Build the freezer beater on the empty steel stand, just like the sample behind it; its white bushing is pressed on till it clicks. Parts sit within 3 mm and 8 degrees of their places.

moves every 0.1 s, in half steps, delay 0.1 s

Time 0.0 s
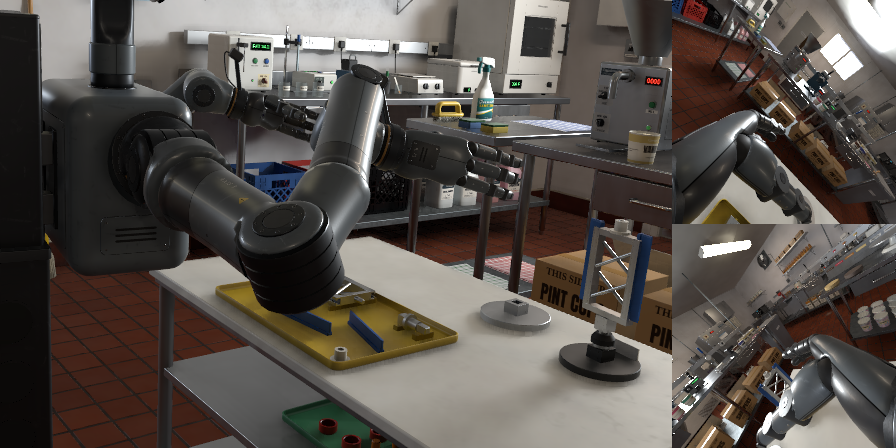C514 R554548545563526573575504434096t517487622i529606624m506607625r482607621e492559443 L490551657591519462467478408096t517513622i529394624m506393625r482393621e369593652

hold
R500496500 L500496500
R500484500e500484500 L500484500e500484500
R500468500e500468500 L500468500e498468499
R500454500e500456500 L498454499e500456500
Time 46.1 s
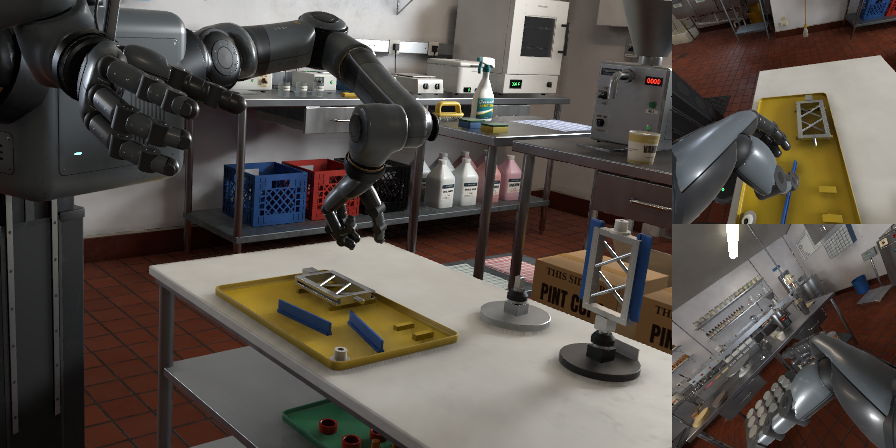C514 R474521415595526480478504402096t517487622i529606623m506607625r482607621e355530420 L517590584539591518585472455034t517478623i526428625m506428624r487460567e490508635

L487514532496464509500
L485516533495464511500
L485520533493464510500
L485522533495464508500
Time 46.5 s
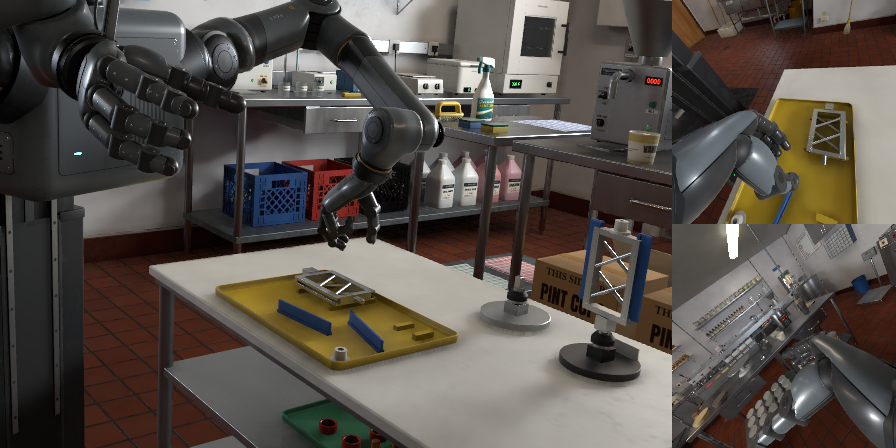C514 R474521415595526480478504402096t517487622i529606623m506607625r482607621e355530420 L513593591526594523596478481034t517478623i526428625m506428624r487460567e487499635

L485526533495464508500
L487528535493464510500
L487530535493464510500
L485530533495466508500
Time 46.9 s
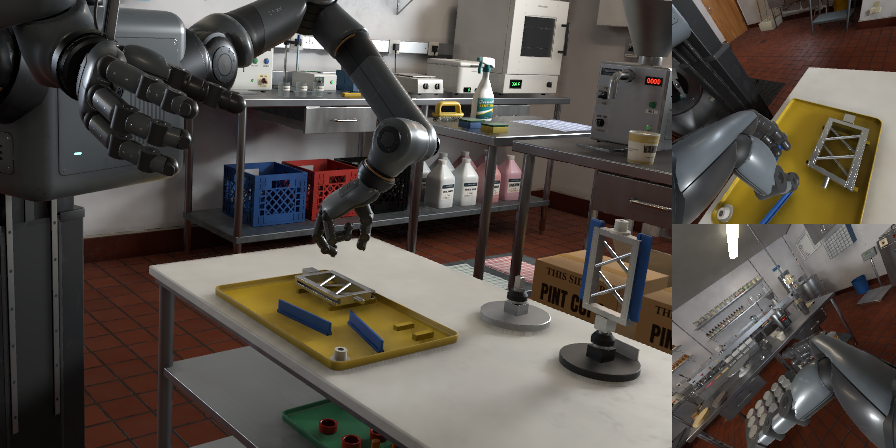C514 R474521415595526480478504402096t517487622i529606623m506607625r482607621e355530420 L510599599513596525598484508034t517478623i526428625m506428624r487460567e485495634

L484530535495466508500
L487530535495464508500
L485530533493464510500
L485530533493466510500
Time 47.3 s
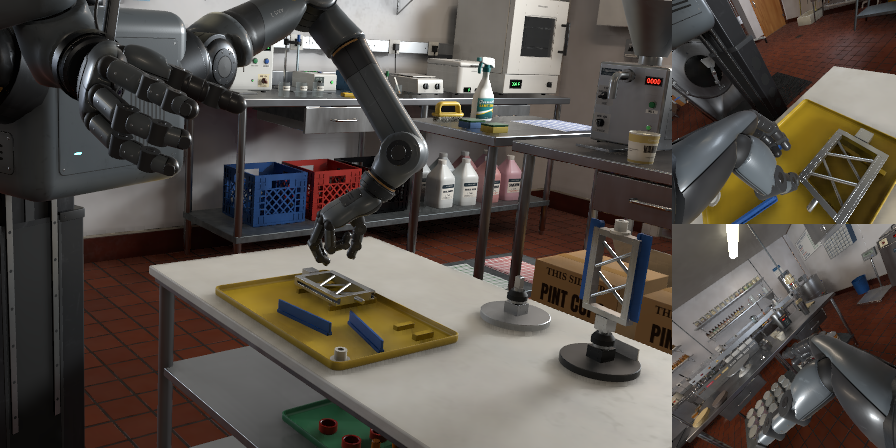C514 R474521415595526480478504402096t517487622i529606623m506607625r482607621e355530420 L506605606500597523593492535034t517478623i526428625m506428624r487460567e485495634

L487528532495468508500
L489524528496472507500
L491516521498480503500
L494510513499488502500
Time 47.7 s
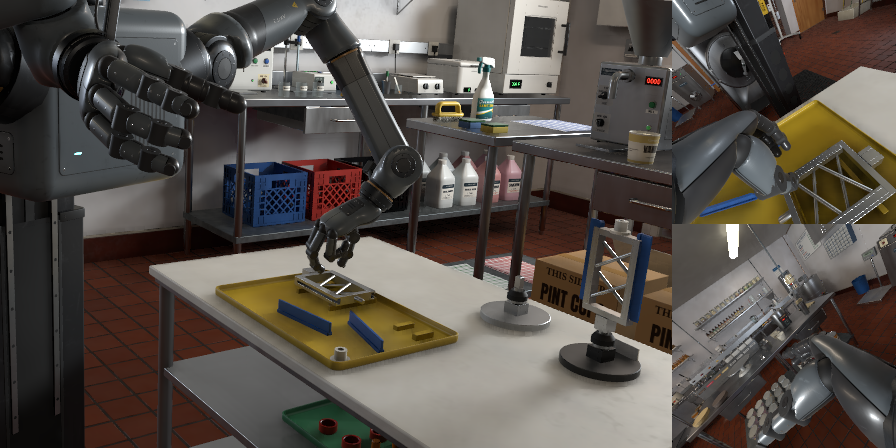C514 R474521415595526480479504402096t517487622i529606623m506607625r482607621e355530420 L504611612490598518584499554034t517478623i526428625m506428624r487460567e484496635

L497504505499494502500
L499502502
hold
hold
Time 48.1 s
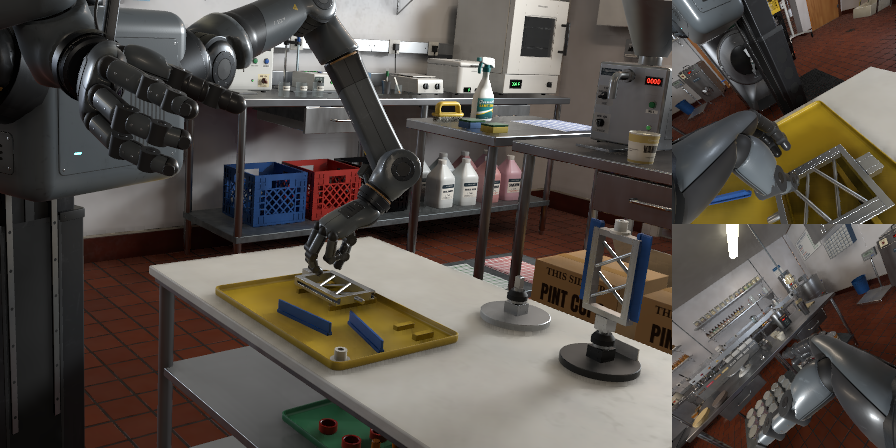C514 R474521415595526480478504402096t517487622i529606623m506607625r482607621e355530420 L503612614488598517581500559034t517478623i526428625m506428624r487460567e484497635

hold
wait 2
L490520512
L482540524
L484548525
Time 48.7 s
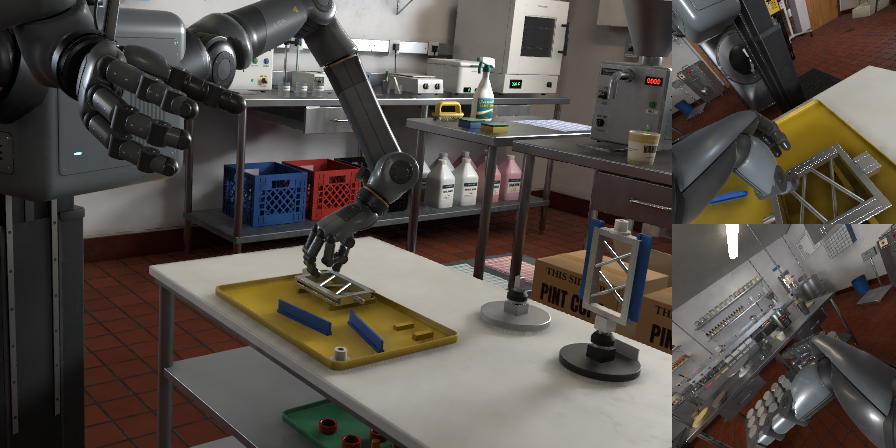C514 R474521415595526480478504402096t517487622i529606623m506607625r482607621e355530420 L501616616488598517581500558034t517478623i526428625m506428624r487460567e484499636

L489544517
L496538507501500498500
L497528501
hold
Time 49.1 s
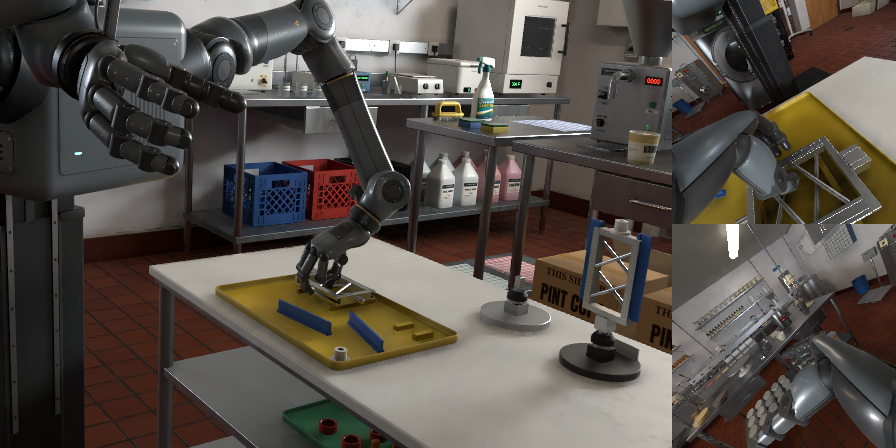C514 R474521415595526480478504402096t517487622i529606623m506607625r482607621e355530420 L500625618488598517581500559034t517478623i526428625m506428624r487460567e485506639

L500504500
hold
hold
Lt500498500i500502500m500503500
Lt500496500i500504500m500505500
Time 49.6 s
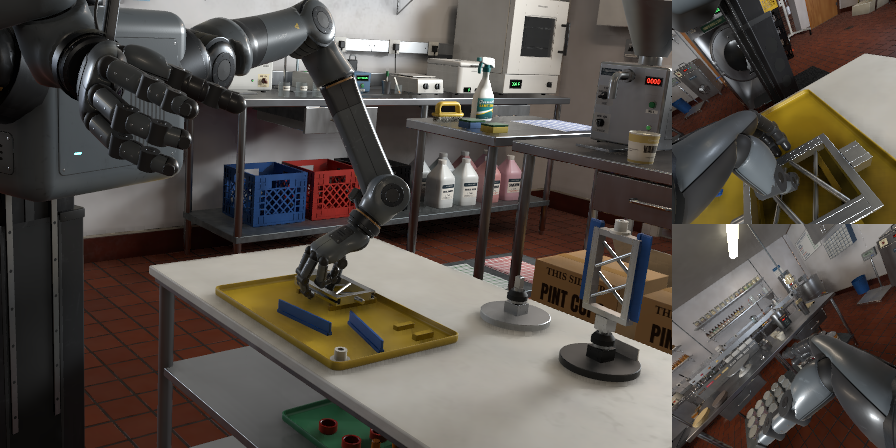C514 R474521415595526480478504402096t517487622i529606623m506607625r482607621e355530420 L500625618488598517581499558034t517478623i526428625m506428624r487460567e485507639

Lt500496500i500505500
Lt500496500i500505500m500505500
Lt500497500i500505500m500505500
Lt500497500i500505500m500505500
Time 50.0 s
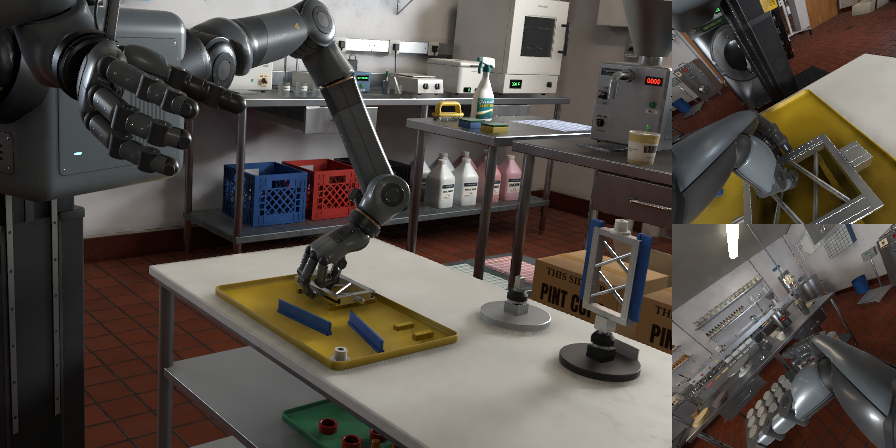C514 R474521415595526480478504402096t517487622i529606623m506607625r482607621e355530420 L500625618488598517581499558025t517474623i525433625m506433624r487460567e485507639

Lt500497500i500505500m500505500
Lt500497500i500505500m500505500
Lt500496500i500501500m500500499
Li500499500m500499500
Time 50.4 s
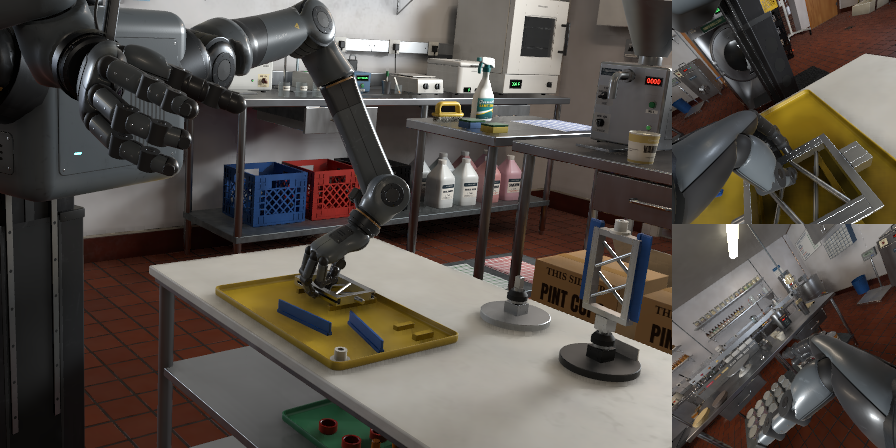C514 R474521415595526480478504402096t517487622i529606623m506607625r482607621e355530420 L500625618488598517581500558015t517471623i525439625m506439625r487460567e485507639

Lt500496500
Lt500496500
Lt500496500
Lt501495499i500504499m500504499r500500499
Lt502484494i499510497m500509496r500500497
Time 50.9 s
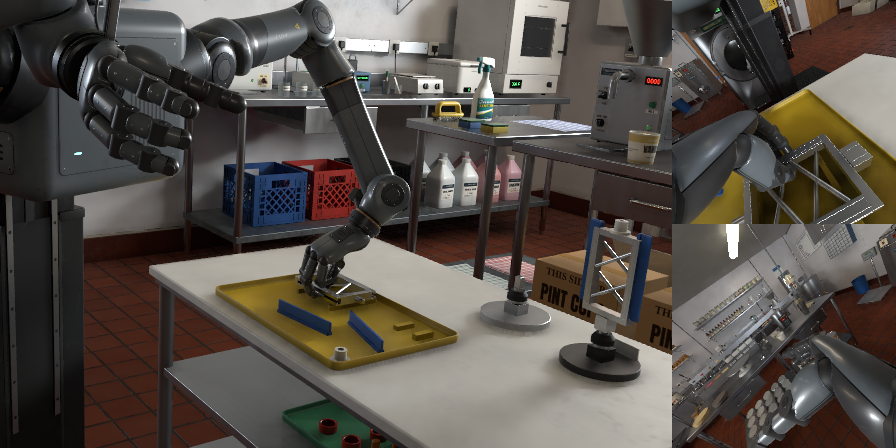C514 R474521415595526480478504402096t517487622i529606623m506607625r482607621e355530420 L500625618488598517581499558012t517467624i525438625m506438625r487460567e485507639

Lt503474488i499515494m500514493
Lt503475489i499514495r500500497
Lt503482493i499510496m500509496r500500497
Lr500500497
Lr500500497
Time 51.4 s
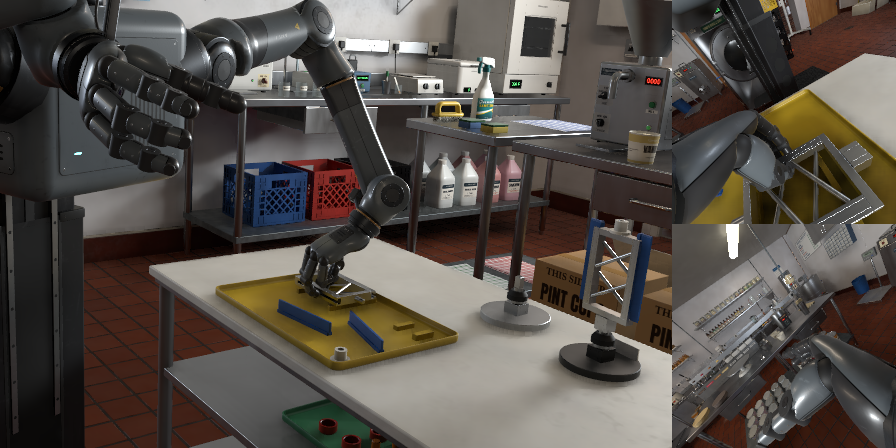C514 R474521415595526480478504402096t517487622i529606623m506607625r482607621e355530420 L500625618488598517581500558008t516464623i525440624m506440624r487460562e485507639

Lt503481492i499511496r500500497
L500494500t503480492m500510496
L500472500r500499497
L501448498t504478491i499512496m500511495
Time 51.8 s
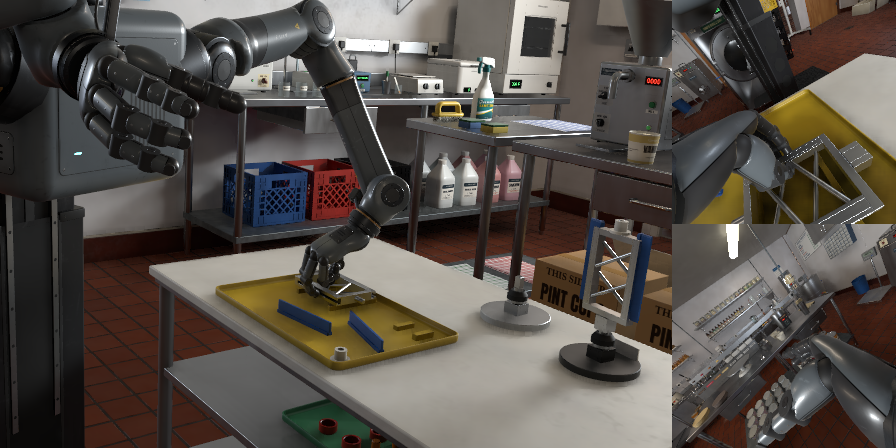C514 R474521415595526480478504402096t517487622i529606623m506607625r482607621e355530420 L500624618488598517581500558008t516464623i525440624m506440624r487460559e485505638

L502430497501498498500t505475488i499513495m500512494
L509420497500496496500t505472488r500499499
L528418494501492487500t505471487m500510496
L544422491504488476500i499511496r500499499
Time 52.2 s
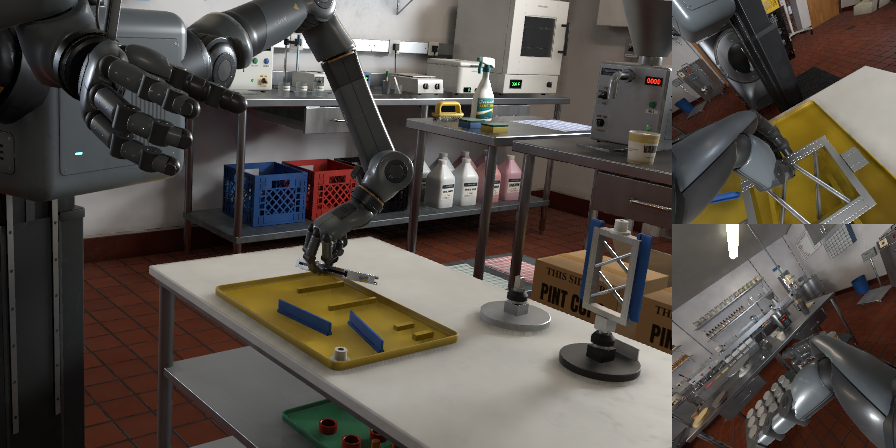C514 R474521415595526480478504402096t517487622i529606623m506607625r482607621e355530420 L502610618490598517580498560008t517466623i525442624m506441622r487458557e483488632

L557428489502486471500
L563432488502484468500
L565438487503482466500
L565440487505480467500
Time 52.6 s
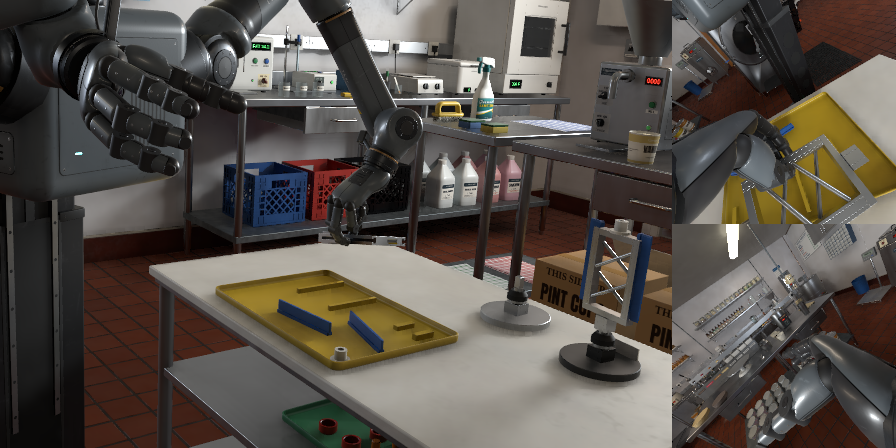C514 R474521415595526480478504402096t517487622i529606623m506607625r482607621e355530420 L513597616507598517572483567008t517466623i525441624m506441623r486457556e478477626

L566442486505480467500
L569442485503482466500e463480498
L568446487502482468500e464492508
L570450488502480468500i499513495m500509497e469498511
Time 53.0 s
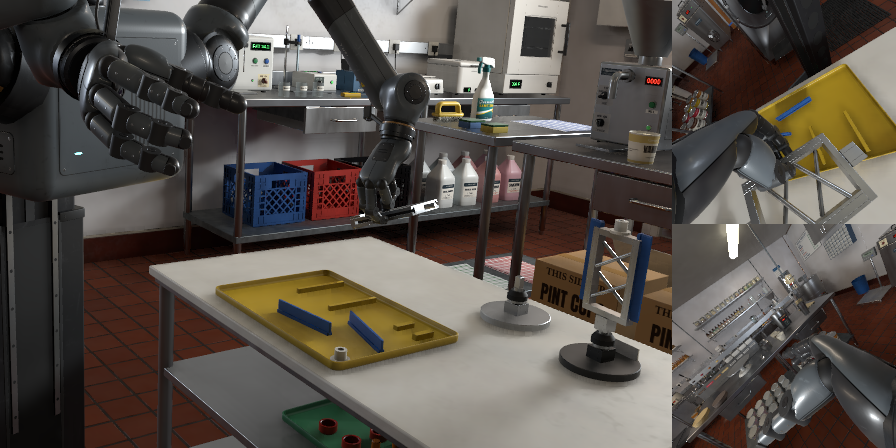C514 R474521415595526480478504402096t517487622i529606623m506607625r482607621e355530420 L530583612530593522553465577008t518465623i525441624m506442623r486457556e469470624

L570454488502480468500e475502513
L568456487500480467500e481500507
L566462486500480467500
L566466486500480467500t502471486m500508497
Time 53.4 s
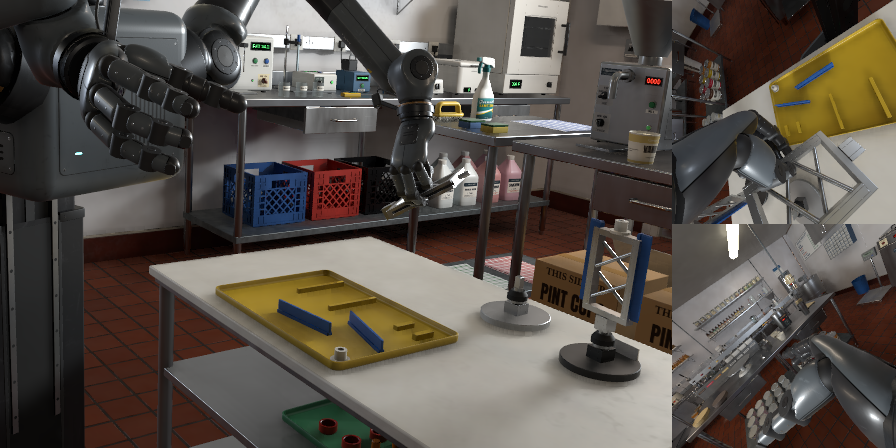C514 R475521415595526480478504402096t517487622i529606623m506607625r482607621e355530420 L546574610547584527531456584008t519465623i525440624m506442623r486457556e465470626

L566472486499480468500
L566476486499480468500
L565482487499480468500
L563488488499480468500t500472487i499515494m500507497
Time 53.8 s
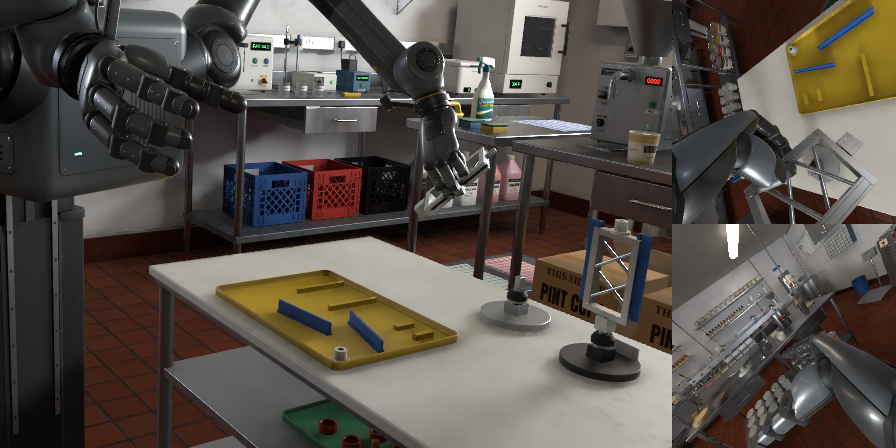C514 R474521415595526480478504402096t517487622i529606623m506607625r482607621e355530420 L561568608560572534507453588007t519464623i525439624m506442623r486457556e467472627

L561494487499480468500
L558498488500480467500
L555504488499482468500
L555508488499482468500
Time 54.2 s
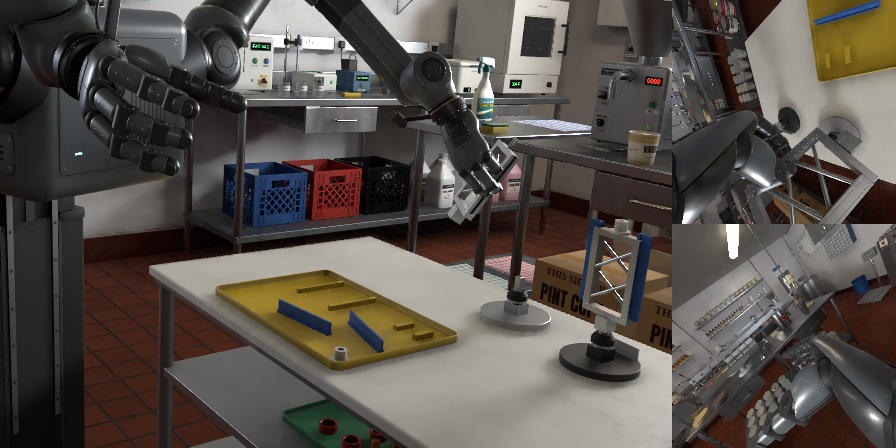C514 R474521415595526480478504402096t517487622i529606623m506607625r482607621e355530420 L575567605569558543482456588007t519464623i525439624m506442623r486457556e473477629

L553512489497482467500
L549516491497482467500t499473487i499516494
L544520491497482467500
L541524491497482467500
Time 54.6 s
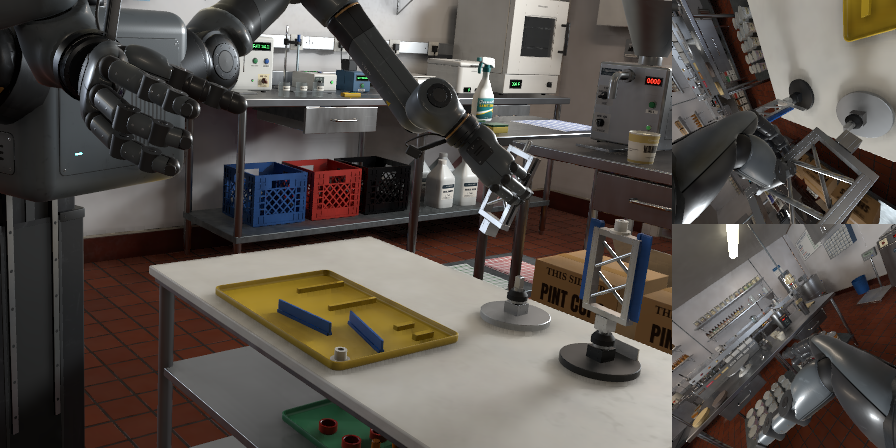C514 R475521415595526480478504402096t517487622i529606623m506607625r482607621e355530420 L587570604574543551461466586007t519464623i525439624m506442623r486457556e481487632

L538526493497482467500
L535528494497482467500
L531534496498484470500t498473487
L525538495499488476500
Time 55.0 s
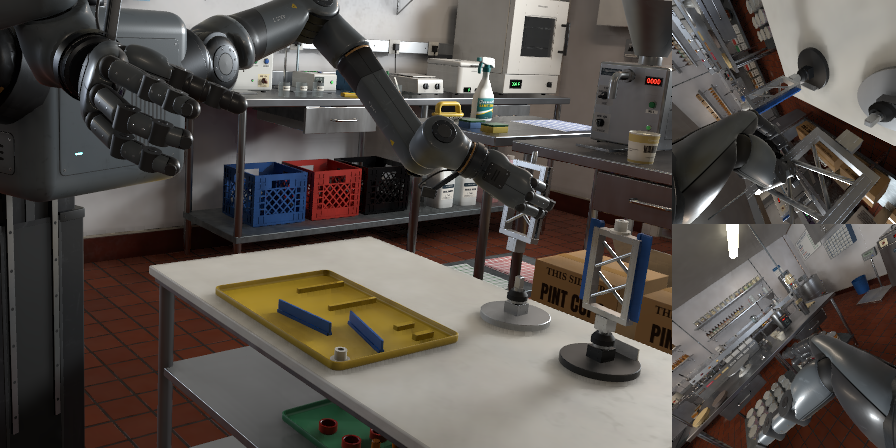C514 R475521415595526480479504402096t517487622i529606623m506607625r482607621e355530420 L595576603575528560443481580007t519464623i525439624m506442623r486457556e488508637

L512536496501494487500
L502528497502498494500
L497514498
Lt497474487
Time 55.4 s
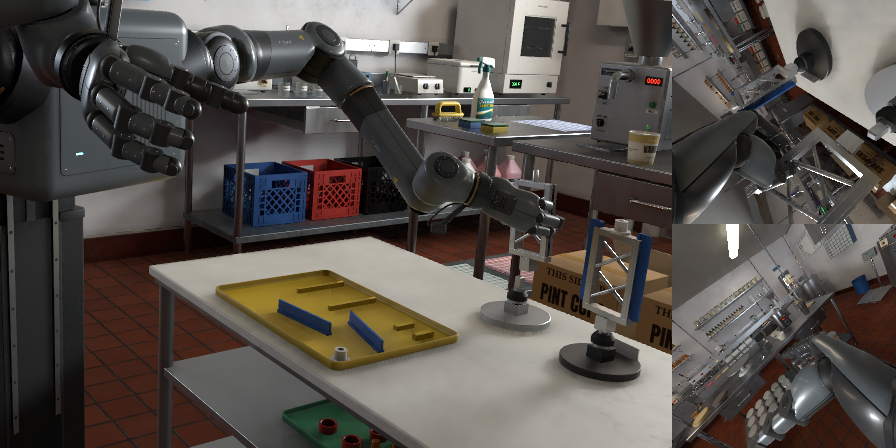C514 R475521415594526480478504402096t517487622i529606623m506607625r482607621e355530420 L598583602574522563438487577007t519464623i525439624m506441624r486457556e490519637

L497496498503502502500
L498496499
hold
hold
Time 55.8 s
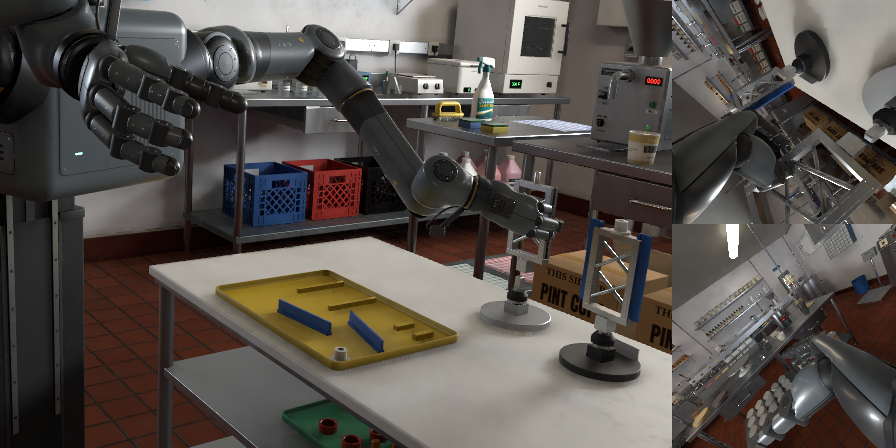C514 R475521415595526480478504402096t517487622i529606623m506607625r482607621e355530420 L598583602575522563439486578007t518463622i525439624m506440624r486457556e490519637

hold
L497494498
hold
hold
